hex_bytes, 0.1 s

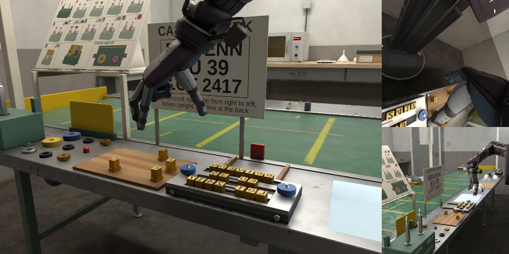R -33 101 475, 9 95 30, -98 14 -16, 81, tips 13 -11 103, 20 89 104, 5 89 105, -8 34 55, -18 33 49. Base. Camera 242, 0 24 97, 100 1 0

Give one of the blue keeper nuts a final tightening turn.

done
